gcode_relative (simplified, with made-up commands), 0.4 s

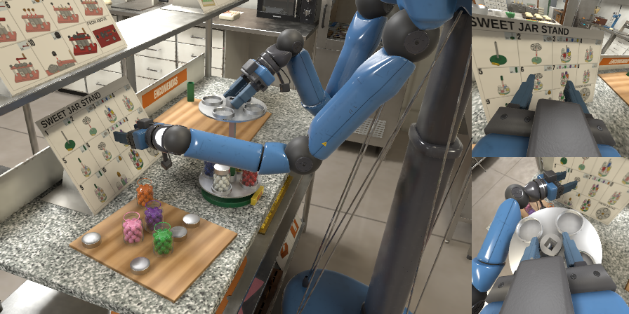R 469 44 1160, 65 36 -67, 48 -88 0, 47. L 764 92 1050, 79 -56 -26, -58 -82 -1, 61. Base. Camera 359 1175 1623, 7 -87 -50, -99 -11 4

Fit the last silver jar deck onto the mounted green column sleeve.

T1 G91 G1 X-0.6 Y0.3 Z-8.2 A0.0 B0.0 C0.0 S36.7
